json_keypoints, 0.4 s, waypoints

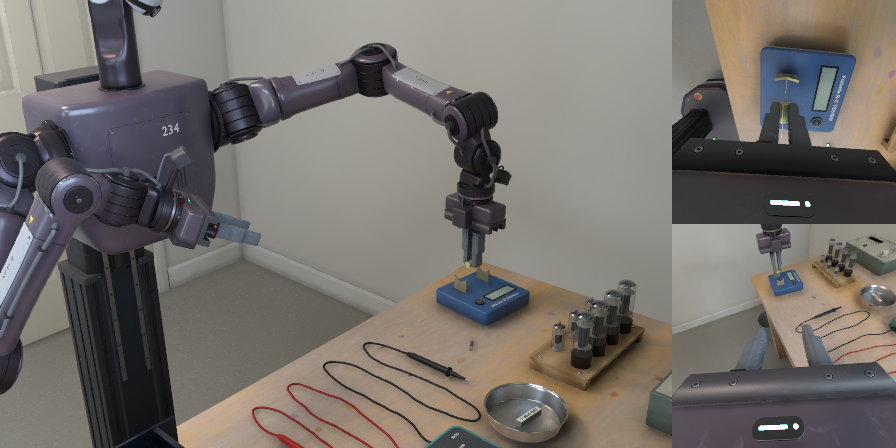R 363 11 247, 32 84 -44, 94 -35 0, 44. L 500 440 88, 0 -1 -100, 99 -11 0, 10. Camera 1240 -654 708, -66 65 -38, 71 70 -3
{"right": {"points": [325.1, -89.5, 299.7, 333.4, 22.5, 246.8, 392.8, 0.0, 246.7]}, "left": {"points": [500.0, 441.0, 208.4, 514.8, 438.5, 88.4, 485.3, 441.9, 88.3]}}

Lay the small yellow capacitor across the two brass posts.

{"right": {"points": [324.9, -89.8, 299.7, 333.2, 22.2, 246.8, 392.6, -0.2, 246.7]}, "left": {"points": [500.9, 439.8, 197.4, 510.6, 438.4, 77.4, 490.7, 440.7, 77.4]}}
